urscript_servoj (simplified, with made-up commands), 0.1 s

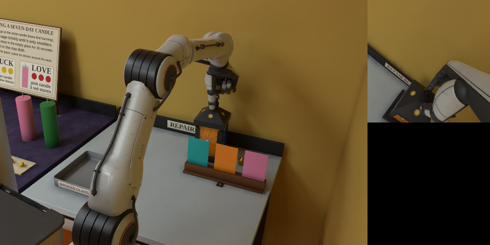R joints -5 26 74 -6 51 -26, 787 103 1085, 0 0 -100, 97 23 0, 17, tips 21 40 176, 21 93 178, 9 64 89, -14 60 79, -31 59 73. Torso joints 488. Base. Camera -410 -451 1667, 77 44 -45, 51 -86 4
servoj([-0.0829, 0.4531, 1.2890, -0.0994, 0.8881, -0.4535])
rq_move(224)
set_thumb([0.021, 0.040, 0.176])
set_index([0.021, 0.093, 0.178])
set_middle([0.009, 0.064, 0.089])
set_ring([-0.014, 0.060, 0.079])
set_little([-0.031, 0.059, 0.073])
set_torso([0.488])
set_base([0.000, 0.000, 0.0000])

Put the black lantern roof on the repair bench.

servoj([-0.0832, 0.4469, 1.2553, -0.1174, 0.9397, -0.4606])
rq_move(252)
set_thumb([0.025, 0.073, 0.165])
set_index([0.027, 0.058, 0.165])
set_ring([-0.014, 0.061, 0.079])
set_little([-0.030, 0.059, 0.073])
